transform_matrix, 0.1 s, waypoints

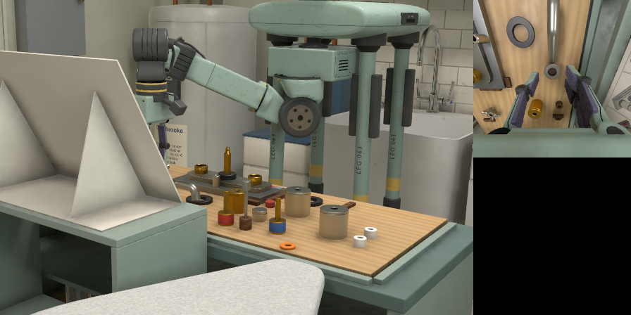R 757 -30 96, 0 0 -100, 100 1 0, 48. Camera 1732 893 412, -79 -57 -22, -59 81 2
matrix: -0.012 1.000 -0.001 0.757 1.000 0.012 0.000 -0.030 0.000 -0.001 -1.000 0.096; gripper: 0.048

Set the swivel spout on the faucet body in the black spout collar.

matrix: -0.019 1.000 -0.001 0.756 1.000 0.019 0.002 -0.029 0.002 -0.001 -1.000 0.065
